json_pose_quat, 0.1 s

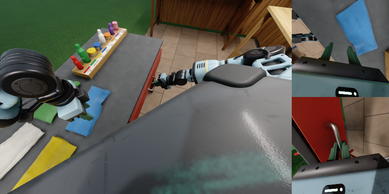R 514 -310 703, 59 50 -63, -48 -41 -77, 12. L 402 87 934, 0 -1 -100, 100 -1 0, 45. Base. Head -31 61. Camera 175 -34 1285, 42 -25 -87, -52 -85 0
{"right": {"position": [0.514, -0.310, 0.703], "rotation": [0.389, -0.820, 0.381, -0.179], "gripper": 0.012}, "left": {"position": [0.402, 0.087, 0.934], "rotation": [0.004, 0.711, 0.703, -0.002], "gripper": 0.045}, "base": [0.000, 0.000, 0.000], "head": [-0.546, 1.061]}

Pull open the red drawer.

{"right": {"position": [0.495, -0.325, 0.704], "rotation": [0.385, -0.820, 0.386, -0.176], "gripper": 0.000}, "left": {"position": [0.401, 0.087, 0.934]}}
